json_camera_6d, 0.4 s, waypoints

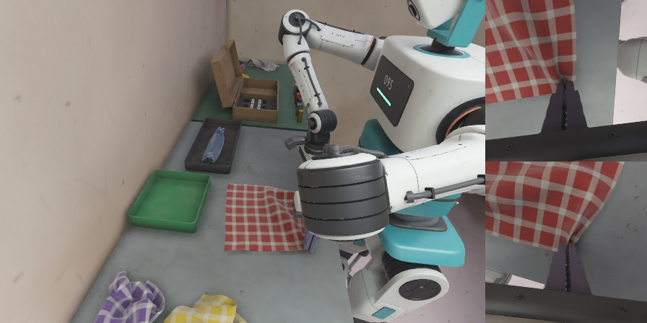R 200 101 900, -7 81 58, -8 -59 81, 3. L 178 220 732, -7 81 58, 100 8 2, 3. Base. Camera 624, 4 -81 -58
{"right": {"position": [0.200, 0.101, 0.900], "rotation": [-0.994, -0.010, -0.109, -0.082, -0.586, 0.806], "gripper": 0.003}, "left": {"position": [0.178, 0.220, 0.732], "rotation": [0.028, -0.584, 0.811, 0.997, 0.076, 0.020], "gripper": 0.003}, "base": [0.000, 0.000, 0.000]}

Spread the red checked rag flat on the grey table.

{"right": {"position": [0.201, 0.104, 0.902], "rotation": [-0.994, -0.010, -0.109, -0.082, -0.594, 0.801], "gripper": 0.005}, "left": {"position": [0.178, 0.224, 0.734], "rotation": [0.028, -0.585, 0.811, 0.997, 0.074, 0.019], "gripper": 0.006}, "base": [0.000, 0.000, 0.000]}
